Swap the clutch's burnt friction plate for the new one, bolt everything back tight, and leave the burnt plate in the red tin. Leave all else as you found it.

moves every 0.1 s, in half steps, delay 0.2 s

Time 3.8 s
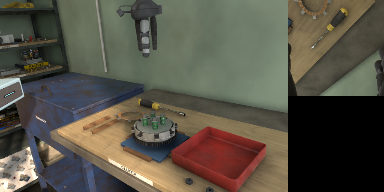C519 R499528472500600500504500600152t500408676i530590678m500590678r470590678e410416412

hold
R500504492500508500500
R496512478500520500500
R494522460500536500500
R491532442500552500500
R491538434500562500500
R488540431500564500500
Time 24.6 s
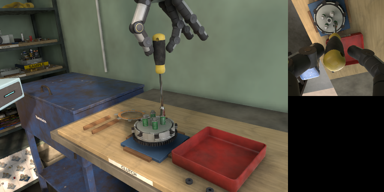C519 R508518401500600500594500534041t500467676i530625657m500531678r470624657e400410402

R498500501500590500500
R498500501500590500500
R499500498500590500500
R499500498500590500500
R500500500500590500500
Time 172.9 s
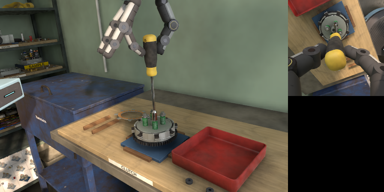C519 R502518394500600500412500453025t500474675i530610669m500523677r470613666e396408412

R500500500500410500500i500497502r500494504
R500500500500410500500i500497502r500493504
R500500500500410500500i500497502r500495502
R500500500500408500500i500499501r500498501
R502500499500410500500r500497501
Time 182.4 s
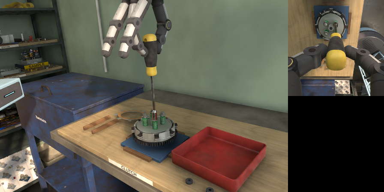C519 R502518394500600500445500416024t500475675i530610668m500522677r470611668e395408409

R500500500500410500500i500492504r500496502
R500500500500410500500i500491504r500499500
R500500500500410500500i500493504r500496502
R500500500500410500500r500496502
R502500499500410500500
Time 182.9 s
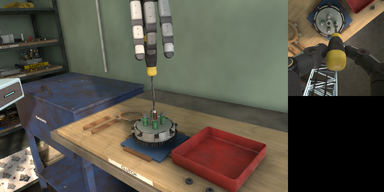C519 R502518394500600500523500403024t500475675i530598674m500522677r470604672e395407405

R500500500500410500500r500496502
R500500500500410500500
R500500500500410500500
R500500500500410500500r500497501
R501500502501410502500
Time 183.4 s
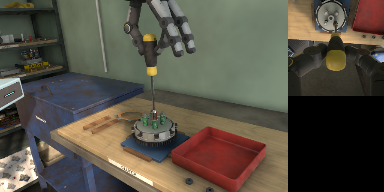C519 R502518394500600500587499450024t500475675i530595676m500522677r470599675e394407401

R501500502501410502500
R500500500500408500500r500498501
R500500500500408500500
R500500500500410500500e499502475
R500500500500410500500
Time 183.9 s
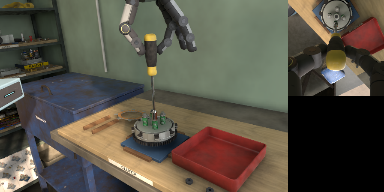C519 R502518395500600500595500530024t500475675i530595676m500522677r470595676e394408397

R498500499500410500500
R498500501500410500500
R501500502500410500500
R500500500500410500500
R500500500500410500500
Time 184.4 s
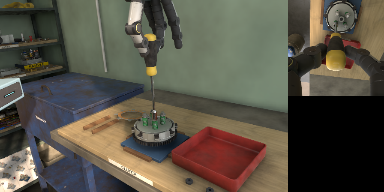C519 R502518395500600500543500590024t500475675i530595676m500522677r470594677e394408391

R500500500501410502500
R500500500501410502500
R498500501500410500500
R498500501500410500500
R498500501500410500500
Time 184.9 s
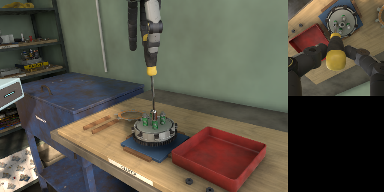C519 R502518395500600500464500593024t500475675i530595676m500522677r470594677e394409386

R502500499500408500500
R499500498500410500500t500512496m500481493
R500500500500436500500t500505499m500491498
R500500500500470500500t500499500m500500501
Rm500501500
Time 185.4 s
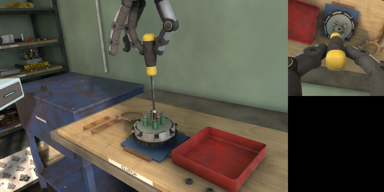C519 R502518394500600499408500539024t500475675i530595676m500523677r470594677e394410380

Rt500499500
Rm500501499
Rt500498500m500501500
Rt500495500i500505497m500505500r500506497
Rt500493500i500517491m500506500r500517491
Rt500495500i500517490r500517491
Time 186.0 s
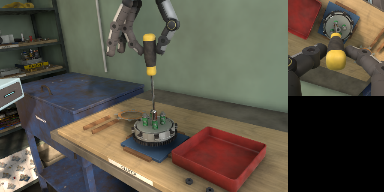C519 R502518394500600500405500533031t500471675i530596676m500526677r470595676e394410380

Ri500516490m500503501r500516490
Ri500513491m500501501r500513491
Ri500512491r500510492
Ri500508493r500509493
hold
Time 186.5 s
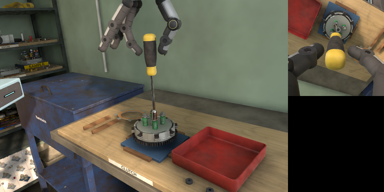C519 R502518394500600500405500533041t500467676i530620661m500531678r470619662e394410380

Rr500503497
R500500500500502500500
R500500500500528500500r500503497
R500500500502564499500
R501500502502586499500r500503497
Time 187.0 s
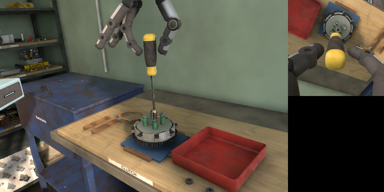C519 R502518394500600500408500539041t500467676i530624657m500531678r470621660e394410381

R500498500500590500500r500504496
R500498500500590500500
R500500500500590500500r500503497
R500500500500590500500
R502500499500590500500
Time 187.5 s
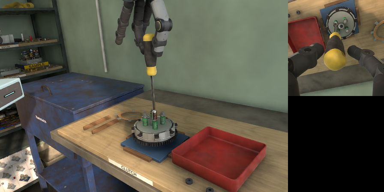C519 R502518395500600500464500593041t500467676i530624657m500531678r470621660e394409387

R500498500500590500500r500503497
R500498500500590500500
R500500500500590500500r500503497
R502500499500588500500r500503497
R502500499500588500500r500503497
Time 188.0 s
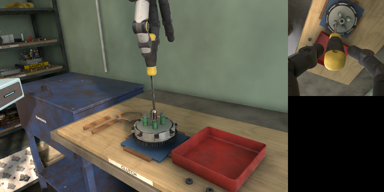C519 R502518395500600500544500590041t500467676i530624657m500531678r470619662e394408392

R500500500500590500500r500503497
R499500498500590500500
R499500498500590500500
R500500500500590500500
R500500500500588500500
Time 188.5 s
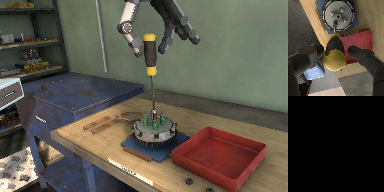C519 R503518394500600500595500530041t500467676i530624657m500531678r470616665e394408397

R500498500500588500500
R499498498500590500500
R498500501500590500500
R498500501500590500500e498500509
R499500498499590498500r500506495
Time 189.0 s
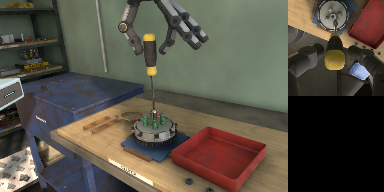C519 R502518394500600500587500451041t500467676i530624657m500531678r470616665e395407401

R499500498499590498500
R500500500500588500500
R501500502500588500500r500505496
R499500498500590500500t500502500m500497500r500506494
R498498501500590500500t500506500m500495500
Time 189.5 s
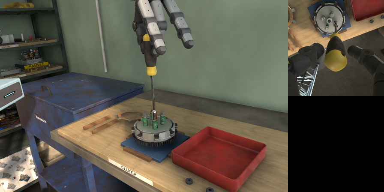C519 R502518394500600500525500403041t500467676i530624657m500531678r470619662e395407405

R498498501500584500500t500509500m500495500
R500500500500554500500t500504500m500495500
Rt500504500m500495500
Rt500501500m500496499
Rt500507498i500495504m500489496r500503498
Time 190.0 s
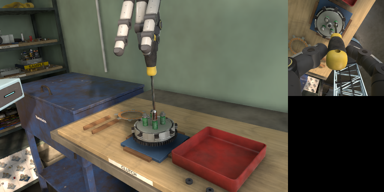C519 R502518394500600500468500405030t500473676i530624657m500526678r470619662e395407408

R500500500500494500500t500513496i500493506m500482493r500499501
R500500500500464500500t500515495i500492506m500480492r500495504
R500500500500432500500t500515495i500492506m500479492r500491507
R500500500500414500500i500492506r500492506
R500500500500410500500i500492505r500494504
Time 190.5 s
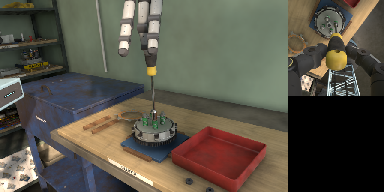C519 R502518394500600500493500400026t500474675i530616664m500524677r470615665e395407407

R500500500500410500500i500492505r500496503
R500500500500412500500i500492505r500495503
R500500500500412500500i500492505
R500500500500412500500i500492505r500498501
R500500500500412500500i500491504r500497502
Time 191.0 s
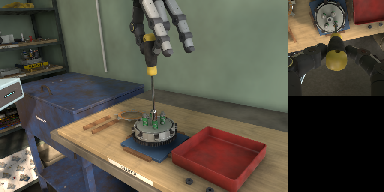C519 R502518394500600500567500426026t500475675i530604672m500524677r470606671e394407403

R500500500500412500500i500494503r500496502
R501500502500410500500
R501500502500410500500
R500500500500412500500i500498501r500497501
R500500500500412500500
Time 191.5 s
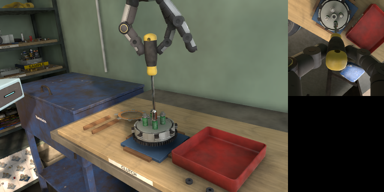C519 R502518395500600500600500497026t500475675i530596676m500524677r470602673e394407399

R500500500500412500500r500496502
R500500500500412500500r500496502
R500500500500410500500
R500500500500410500500
R500500500500412500500
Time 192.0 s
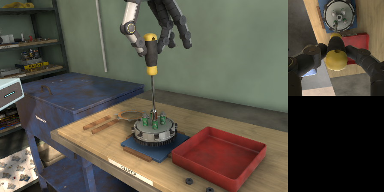C519 R502518395500600500572500570026t500475675i530595676m500524677r470597676e394408394

R498500501500410500500
R498500501500408500500e500504473
R498500501500408500500
R500500500500408500500
R500500500500408500500
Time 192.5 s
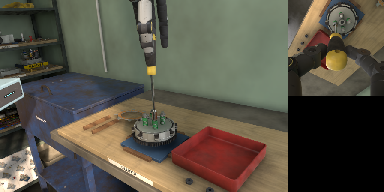C519 R502518395500600500498500600026t500475675i530595677m500524677r470596676e394408388

R500500500500408500500
R499502498500412500500
R500500500500442500500
R500500500500476500500
hold
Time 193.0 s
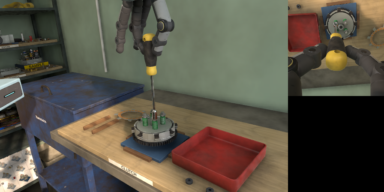C519 R502517395500600500430500572026t500475675i530595677m500524677r470596676e394409383

hold
R499494498
R498488501t500512496m500482494r500498500
R498478501t500511497m500484495
R501472504500502500500t500510497m500485496
